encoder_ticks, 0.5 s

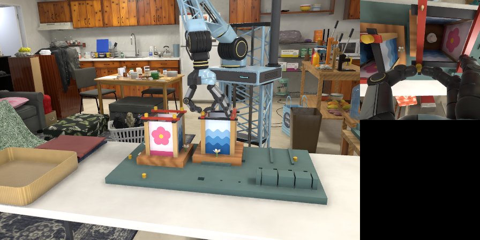R joints 9 46 44 99 -37 50 -68, 694 265 234, -2 5 -100, -47 88 5, 8, tips 0 -19 158, 30 102 173, 0 12 160, -30 101 173. Torso joints 608. Base. Camera 1642 988 542, -71 -64 -27, -66 75 -3
2156,2575,2552,3174,1630,2619,1275,8,0,-19,158,30,102,173,0,12,160,-30,101,173,608,0,0,2048

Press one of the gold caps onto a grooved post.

2151,2584,2545,3175,1624,2611,1279,0,0,-3,148,30,96,176,0,-13,143,-30,96,176,608,0,0,2048
